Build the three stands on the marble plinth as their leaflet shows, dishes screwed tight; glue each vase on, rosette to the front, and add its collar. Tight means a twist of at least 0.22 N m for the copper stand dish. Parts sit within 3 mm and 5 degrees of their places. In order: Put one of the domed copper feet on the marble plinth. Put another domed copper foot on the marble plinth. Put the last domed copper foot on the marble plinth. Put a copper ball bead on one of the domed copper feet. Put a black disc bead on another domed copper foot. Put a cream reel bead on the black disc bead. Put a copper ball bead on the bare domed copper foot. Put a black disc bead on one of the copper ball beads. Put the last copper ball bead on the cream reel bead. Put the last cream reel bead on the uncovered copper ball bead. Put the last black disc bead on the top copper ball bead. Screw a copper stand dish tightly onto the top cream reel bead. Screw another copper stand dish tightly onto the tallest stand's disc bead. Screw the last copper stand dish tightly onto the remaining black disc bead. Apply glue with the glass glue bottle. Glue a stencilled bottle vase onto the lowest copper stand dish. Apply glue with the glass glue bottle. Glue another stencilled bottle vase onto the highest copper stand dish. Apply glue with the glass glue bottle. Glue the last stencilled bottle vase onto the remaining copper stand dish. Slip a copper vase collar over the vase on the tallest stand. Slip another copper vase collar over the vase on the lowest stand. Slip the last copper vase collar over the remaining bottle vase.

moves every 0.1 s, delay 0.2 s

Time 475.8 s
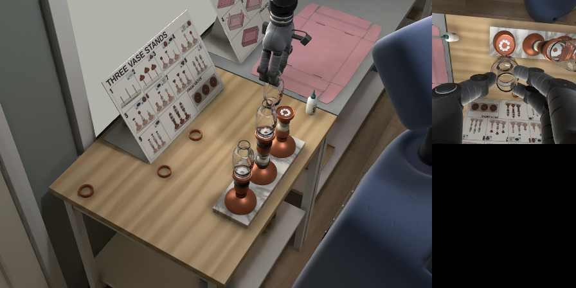C548 R545773564499600498449498414023t500477676i515523678m485523678e650660573

R520499487
R518500487500500499500
R513502490
R506503494
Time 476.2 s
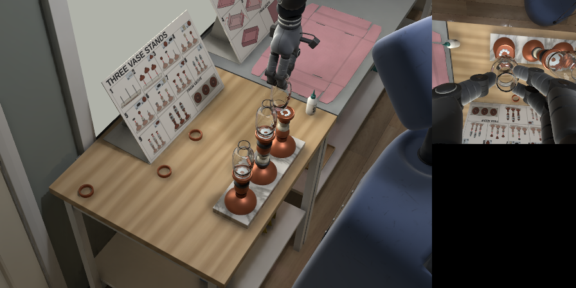C548 R552774560500600498449498414023t500477676i515524678m485523678e656662572

R502505497
R500505498
R500504498500500499500
R500502498e499501501
